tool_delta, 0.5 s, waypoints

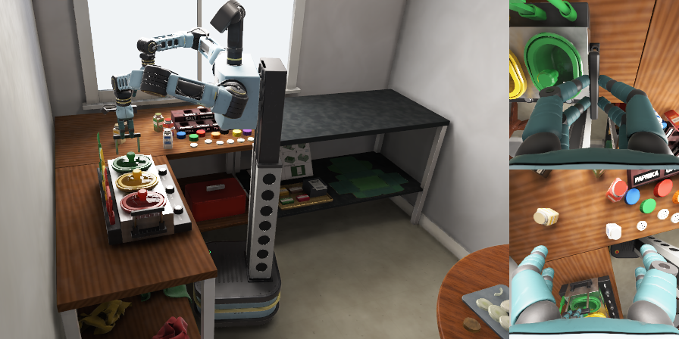R -444 737 1965, 0 100 0, 99 0 11, 112, tips 18 -71 128, 19 70 128, -19 71 128, -19 -71 128. L -484 813 1671, 1 100 -3, -36 3 93, 6, tips 19 11 130, 19 -12 131, -19 -11 131, -19 11 131. Base. Camera 1013, 3 49 87, 100 -6 0

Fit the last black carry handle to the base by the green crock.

R499500501t500501501i500500500m500500500r500500500 L498500524500500500494t500466476i500548453m500547453r500453452 B500500500
